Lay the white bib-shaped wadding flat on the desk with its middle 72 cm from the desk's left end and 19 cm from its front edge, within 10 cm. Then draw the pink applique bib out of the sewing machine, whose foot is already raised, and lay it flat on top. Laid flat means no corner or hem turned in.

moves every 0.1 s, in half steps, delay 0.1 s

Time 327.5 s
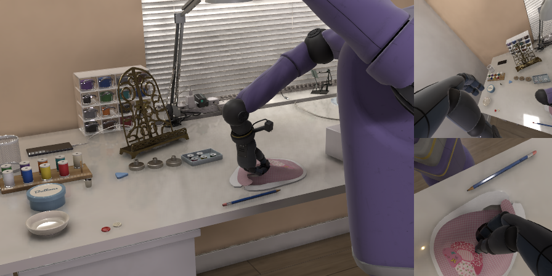C519 R535644610558554561463584461000t517536607i526543608m507543608e575561616 L514514551500600500594500465083t517511604i526408607m507408607e528497471

R503500499491500510500
R501502498491500510500
R503502499491500508500
R501500496494500506500
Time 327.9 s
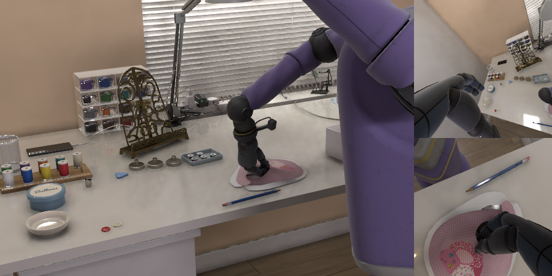C519 R535645610555561557457579456000t517536607i526543608m507543608e578561619 L514514551500600500594500465083t517511604i526408607m507408607e528497471

R501498498
hold
hold
hold
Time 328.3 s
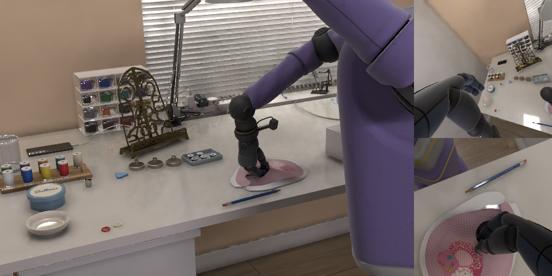C519 R535645610553564556456577454000t517536607i526543608m507543608e579561620 L514514551500600500594500465083t517511604i526408607m507408607e528497471

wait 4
Rt504532484i500479486m500488493
Rt501514493i500494494m500499496
Rt500493499i500512500m500510499
Rt500487499i500516499m500512499
Rt500483499i500515499m500510499
Rt500487500i500508499m500508499
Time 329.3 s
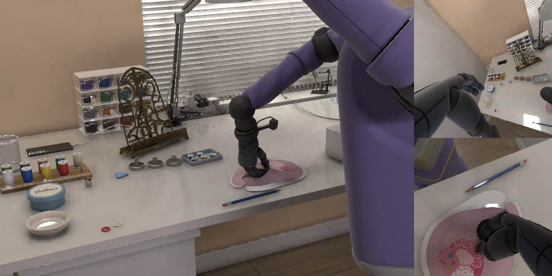C519 R535645610553564556456577454009t517530606i526554607m507554607e579561620 L514514551500600500594500465083t517511604i526408607m507408607e528497471

Rt500494500i500505500
Ri500504500m500504500
R500498492i500504501m500504501
R495494484i500504501
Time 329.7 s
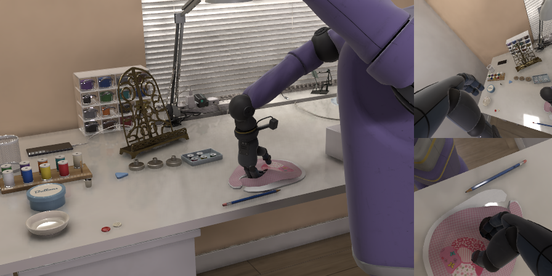C519 R535645610553564556456577454022t517521606i526558606m507558606e579561620 L514514551500600500594500465083t517511604i526408607m507408607e528497471

R493484475m500504501
R493472470m500503501
R493456468497502501500i500500501m500500501
R496440472497504503500i500498500m500498500e495468503
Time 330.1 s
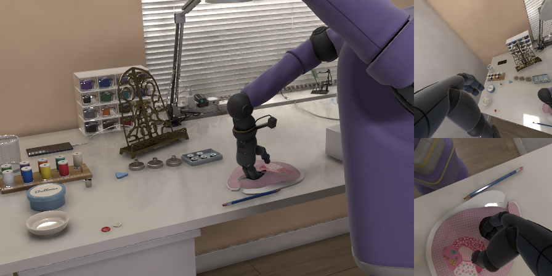C519 R533641605553564555456577454025t517521606i526561607m507561607e577559619 L514514551500600500594500465083t517511604i526408607m507408607e528497471

R504434474496510507500
R515438471492518512500
R524442470489524515500
R527442469488526517500
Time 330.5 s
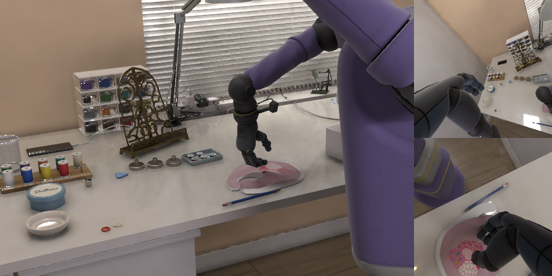C519 R534629599554570547446571455023t517521606i526559607m507559607e583552624 L514514551500600500594500465083t517511604i526408607m507408607e528497471

R527442467488526519500
R527442467488526519500
R524446470488524517500
R519454472489522513500
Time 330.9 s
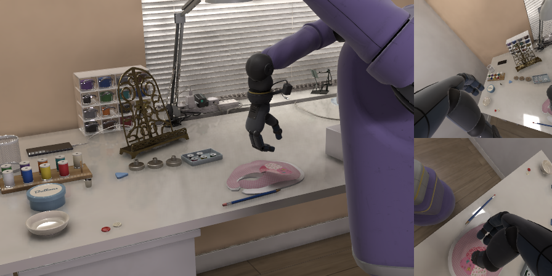C519 R540617592550581530429558461023t517521606i526559607m507559607e594548630 L514514551500600500594500465083t517511604i526408607m507408607e528497471

R515464479493518510500
R511474485493512508500
R507486490496506505500
R504492495
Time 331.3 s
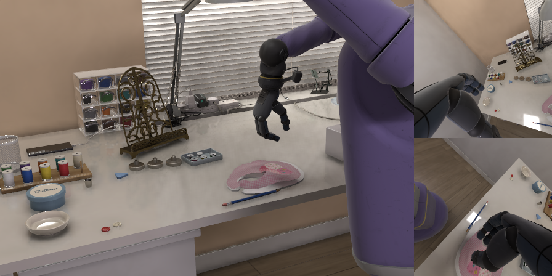C519 R542611588546586520420550467023t517521606i526559607m507559607e599546633 L514514551500600500594500465083t517511604i526408607m507408607e528497471

R501496496
hold
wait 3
R501498496
R499498496
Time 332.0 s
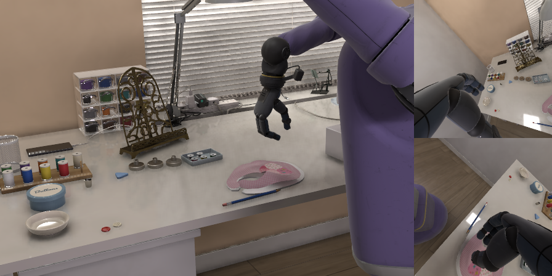C519 R542610587546586520420550467023t517521606i526559607m507559607e598546632 L514514551500600500594500465083t517511604i526408607m507408607e528497471

hold
hold
hold
R501498498500506500500
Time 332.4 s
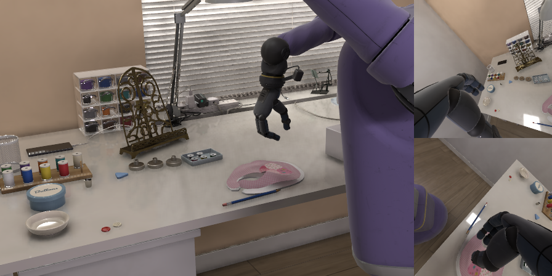C519 R542610587546586520420550467023t517521606i526559607m507559607e598546632 L514514551500600500594500465083t517511604i526408607m507408607e528497471

R498500499500510500500e496494499
R495502503499518497500
R493504502499526497500
R491506501499532497500
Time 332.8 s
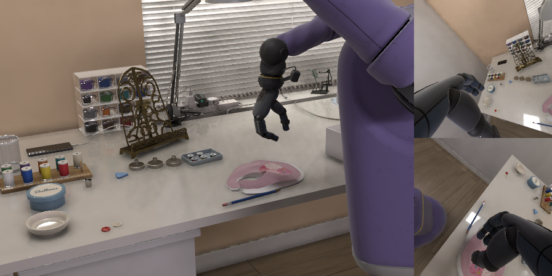C519 R541611588550586512417551477023t517521606i526559607m507559607e598546632 L514514551500600500594500465083t517511604i526408607m507408607e528497471

R489508503501534498500
R489508503501536498500
R491508503499538497500
R491508501499536497500
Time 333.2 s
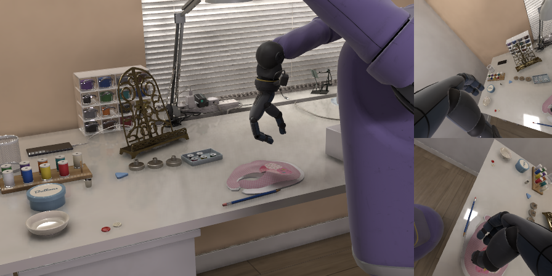C519 R538614589553585498415553500023t517521606i526559607m507559607e597547632 L514514551500600500594500465083t517511604i526408607m507408607e528497471

R491508501499536497500
R489508503498536499500
R491510503498538499500
R491510503499538497500e494500498
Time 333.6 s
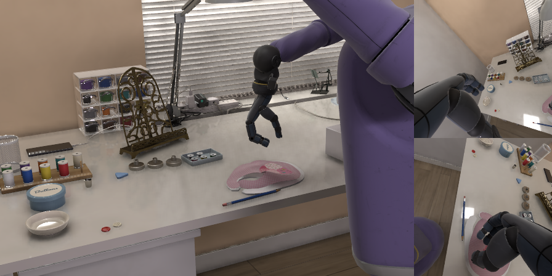C519 R536616589551584482419554522023t517521606i526559607m507559607e596549632 L514514551500600500594500465083t517511604i526408607m507408607e528497471

R490508505499536497500
R491508503499536497500
R492510504499538497500
R492508504499536497500
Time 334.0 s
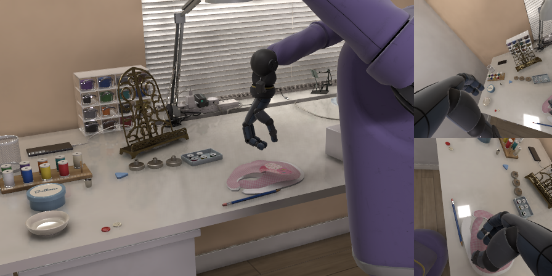C519 R534619590546583468429556543023t517521606i526559607m507559607e595550631 L514514551500600500594500465083t517511604i526408607m507408607e528497471

R492506504499536497500
R493508502499536497500
R493510502501536498500
R493510502501536498500
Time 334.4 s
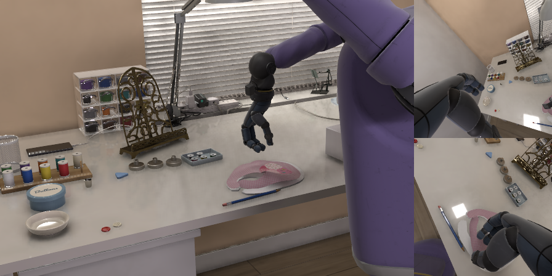C519 R531621591537581455444558559023t517521606i526559607m507559607e595552631 L514514551500600500594500465083t517511604i526408607m507408607e528497471

R493510502499534497500
R496512501499528497500
R497514501499524497500e491504495
R497514501500522500500
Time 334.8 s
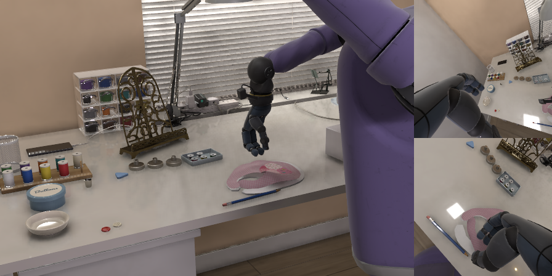C519 R530624592528580447460560570023t517521606i526559607m507559607e594553630 L514514551500600500594500465083t517511604i526408607m507408607e528497471

R497516501500522500500
R497520501501524498500
R496520501499524497500
R496518501498522499500
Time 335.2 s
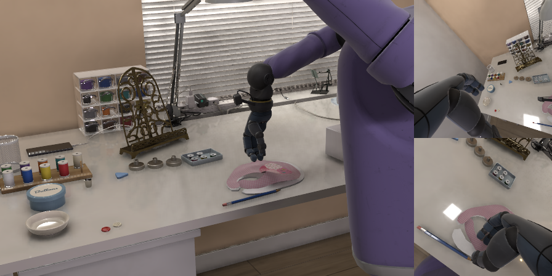C519 R529629593519580443473560575023t517521606i526559607m507559607e594555630 L514514551500600500594500465083t517511604i526408607m507408607e528497471

R497516503500522500500
R497518503501522498500
R497518501499522497500
R497512501500518500500
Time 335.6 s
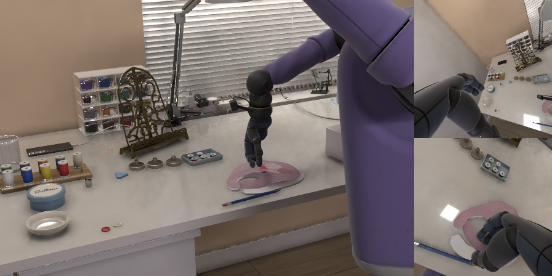C519 R528633594510579440487561578023t517521606i526559607m507559607e593558629 L514514551500600500594500465083t517511604i526408607m507408607e528497471

R498508499500512500500
R501504498500506500500
hold
hold
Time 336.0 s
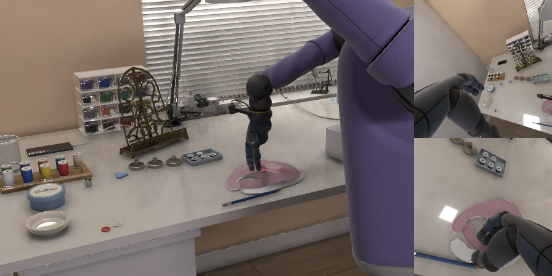C519 R527635594507579439491561579023t517521606i526559607m507559607e593559629 L514514551500600500594500465083t517511604i526408607m507408607e528497471

hold
R500506500
R500516500
R502524501
R502528501
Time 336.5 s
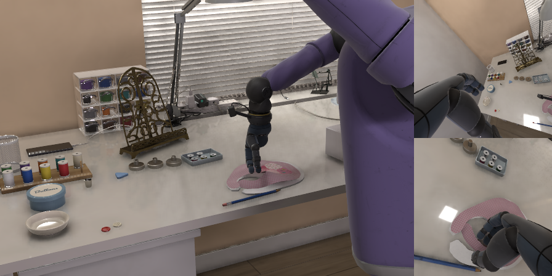C519 R527638594507579439491561579023t517521606i526559607m507559607e593560629 L514514551500600500594500465083t517511604i526408607m507408607e528497471

R502528501e490510493
R503526499
R503516490
R505506485
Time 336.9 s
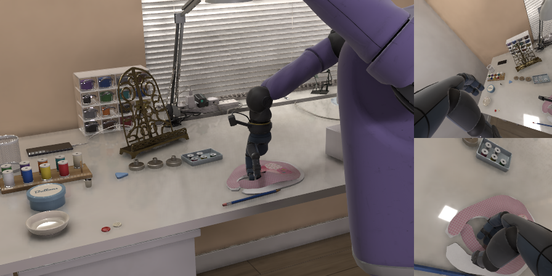C519 R527644594507579439491561579023t517521606i526559607m507559607e591562627 L514514551500600500594500465083t517511604i526408607m507408607e528497471

R504498480
R502498482
R502498488
hold
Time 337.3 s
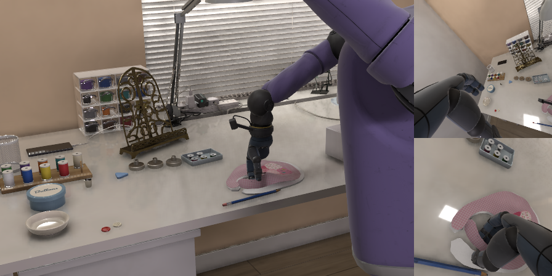C519 R528645591507579439491561579023t517521606i526559607m507559607e591563627 L514514551500600500594500465083t517511604i526408607m507408607e528497471

hold
R501496498
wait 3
R501496498
hold
hold
Rt500505500i500495500m500495500
hold
Ri500495500m500495500
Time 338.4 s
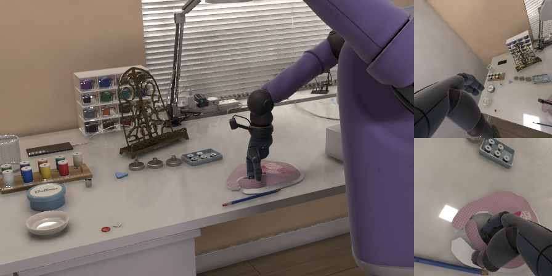C519 R528645591507579439491561579019t517523606i526557607m507557607e591563627 L514514551500600500594500465083t517511604i526408607m507408607e528497471

Rt500504500i500495500m500495500
Rt500504500i500495500m500495500
Rt500504500i500495500m500495500
Rt500504500i500495500m500495500
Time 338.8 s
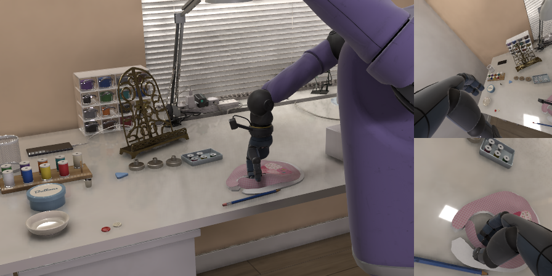C519 R528645591507579439491561579008t517528606i526551607m507551607e591563627 L514514551500600500594500465083t517511604i526408607m507408607e528497471

Rt500504500i500495500m500495500
Rt500505500i500495500m500495500
Rt499505500i500495500m500495500
R501494498498500499500t499505500i500495500m500495500
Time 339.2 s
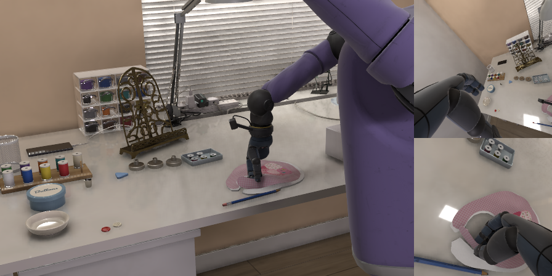C519 R528645591507579439491561579000t517532606i526545607m507545607e591563627 L514514551500600500594500465083t517511604i526408607m507408607e528497471

R501492498496498499500t500506500i500495500m500495500
R501490498494498500500t500507499
R501488498492496500500t500506499m500497499
R501488498490496499500t501517494i500488494m500492496
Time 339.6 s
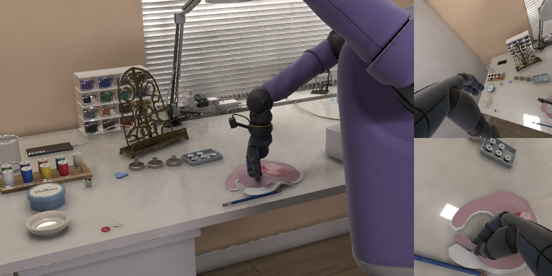C519 R527643591508577436490564576000t517533607i526543608m507543608e591563627 L514514551500600500594500465083t517511604i526408607m507408607e528497471

R501490496492494500500t503528487i500481488m500488493
R499494496494494498500t504535480i500476483m500485491
R500496494496492499500t504534481i500477484
R500498494498492499500
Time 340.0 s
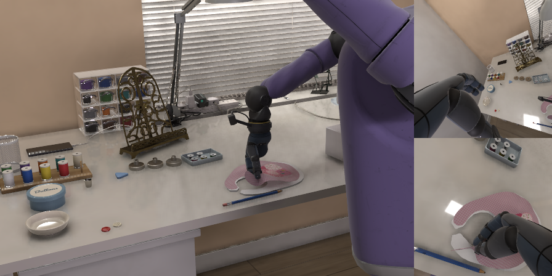C519 R527642591512573433488568572000t517535606i526542608m507542608e591563627 L514514551500600500594500465083t517511604i526408607m507408607e528497471

R500498494498492499500
R498498493498492499500
R498498493498492499500
R500498494498492499500
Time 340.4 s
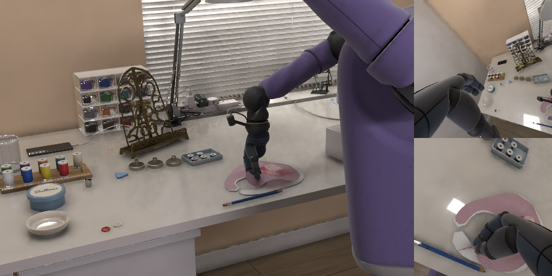C519 R527642590516572432484570570000t517535606i526542608m507542608e590563627 L514514551500600500594500465083t517511604i526408607m507408607e528497471

R500498494498490499500t504532482
R500498494498490499500
R500496494498492499500
R500496494498492499500
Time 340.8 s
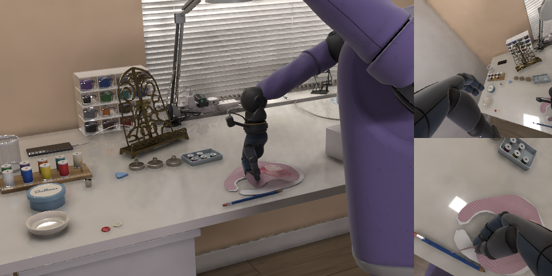C519 R527642589521570432479571567000t517536606i526542608m507542608e589564626 L514514551500600500594500465083t517511604i526408607m507408607e528497471

R502498494498492499500
R502498494498492499500
R500496494498492499500
R498496493498492499500
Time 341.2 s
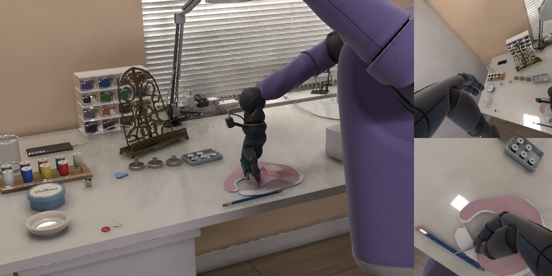C519 R527642588526569432476572565000t517536606i526542607m507542607e588564625 L514514551500600500594500465083t517511604i526408607m507408607e528497471

R498496493498492499500
R500498494498492499500
R501500496498492499500
R501500496498494499500
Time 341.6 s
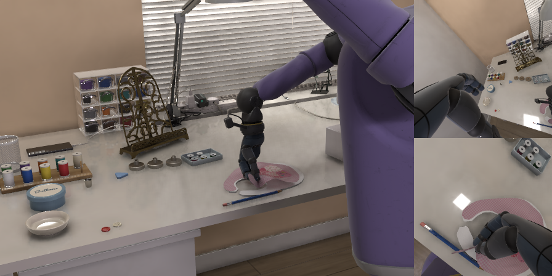C519 R526642587530568433472573562000t517536606i526542607m507542607e587565624 L514514551500600500594500465083t517511604i526408607m507408607e528497471

hold
hold
hold
hold
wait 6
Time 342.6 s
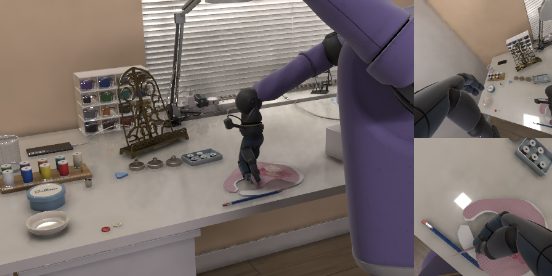C519 R526643587532567433471574561000t517536606i526542607m507542607e587565624 L514514551500600500594500465083t517511604i526408607m507408607e528497471

hold
hold
hold
hold
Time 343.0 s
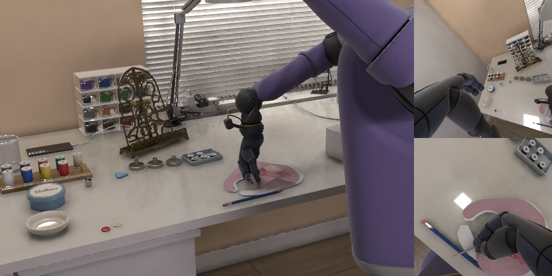C519 R526643587532567433471574561000t517536606i526542608m507542608e587565624 L514514551500600500594500465083t517511604i526408607m507408607e528497471

hold
hold
hold
hold
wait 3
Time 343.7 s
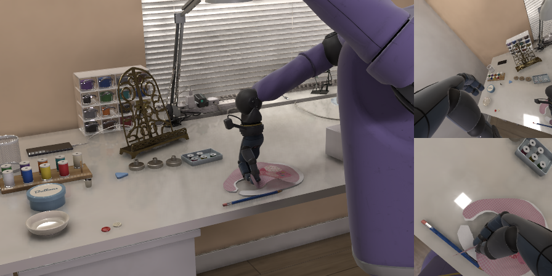C519 R526643587531567433471574561000t517537606i526542608m507542608e587565624 L514514551500600500594500465083t517511604i526408607m507408607e528497471

hold
hold
hold
hold
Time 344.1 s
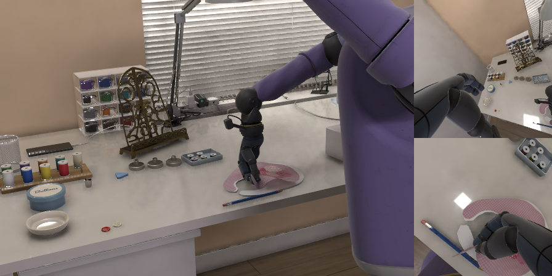C519 R526643587532567433471574561000t517537606i526542608m507542608e587565624 L514514551500600500594500465083t517511604i526408607m507408607e528497471

hold
hold
hold
hold
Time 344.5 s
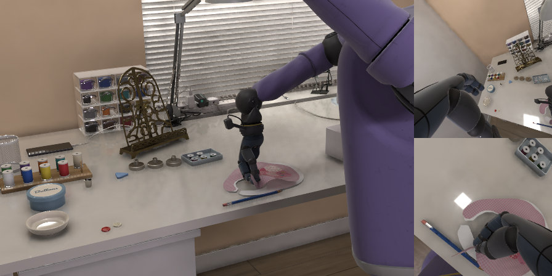C519 R526643587531567433471574561000t517537606i526542608m507542608e587565624 L514514551500600500594500465083t517511604i526408607m507408607e528497471

hold
hold
Rt503528485i500480486m500488493
Rt502512493i500493493m500501498
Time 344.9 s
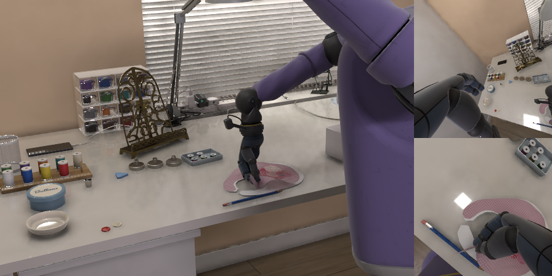C519 R526643587532567433471574561000t517537606i526542608m507542608e587565624 L514514551500600500594500465083t517511604i526408607m507408607e528497471

Rt500492499i500511498m500511499
Rt500483501i500518499m500516500
Rt500480501i500518499m500514500
Rt500486501i500511500m500511500
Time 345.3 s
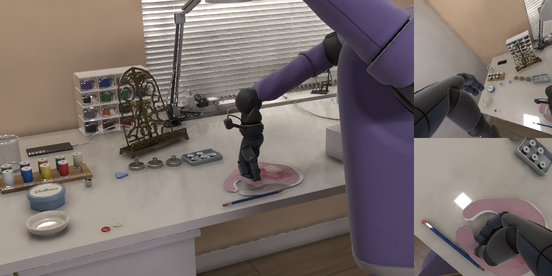C519 R526643587532567433471574561018t517524606i526557607m507557607e587565624 L514514551500600500594500465083t517511604i526408607m507408607e528497471

Rt500495500i500504500m500504500
Ri500501500m500501500
hold
hold
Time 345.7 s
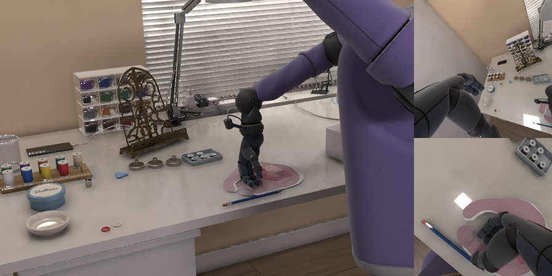C519 R526643587532567433471574561027t517519606i526561607m507561607e587565624 L514514551500600500594500465083t517511604i526408607m507408607e528497471

R500496500502500501500
R499496504504500501500
R498494508505500504500
R497492510507500504500
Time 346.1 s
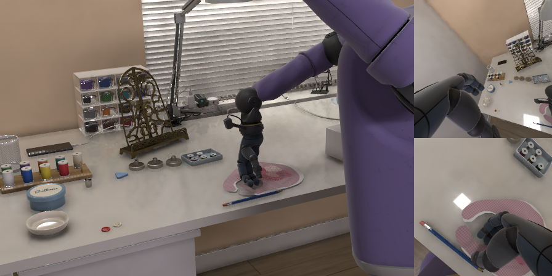C519 R526642588531569434471572562027t517519606i526561607m507561607e587565624 L514514551500600500594500465083t517511604i526408607m507408607e528497471

R495486509509500505500e493482502
R496476505511500504500e495480503
R497462503511500505500e500476506
R498446499513500506500e504470508
